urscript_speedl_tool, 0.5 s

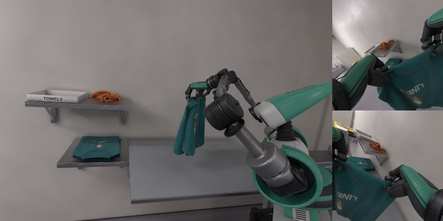R 222 113 1122, -39 92 3, -79 -35 51, 3, tips 15 42 123, 24 59 126, 4 61 126, -12 57 120, -27 55 109. L 151 115 988, -25 91 33, 82 38 -43, 0, tips 19 -43 123, 15 -60 126, 3 -56 125, -12 -50 122, -28 -52 110. Base. Camera 1354, 2 19 98, 100 -9 0

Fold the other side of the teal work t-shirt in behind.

speedl(in_tool([0.089, 0.016, 0.010, -0.17, -0.04, 0.07]), a=5) # right
rq_move(255) # right
set_thumb([0.000, 0.000, 0.000]) # right
set_index([0.000, 0.000, 0.000]) # right
set_middle([-0.001, -0.002, 0.000]) # right
set_ring([0.000, 0.000, 0.000]) # right
set_little([0.000, 0.000, 0.000]) # right
speedl(in_tool([-0.088, -0.034, -0.014, 0.14, 0.03, 0.07]), a=5) # left
rq_move(255) # left
set_thumb([0.000, 0.000, 0.000]) # left
set_index([0.000, 0.000, 0.000]) # left
set_middle([0.000, 0.000, 0.000]) # left
set_ring([0.000, 0.000, 0.000]) # left
set_little([0.000, 0.000, 0.000]) # left
set_base([0.000, 0.000, 0.000])
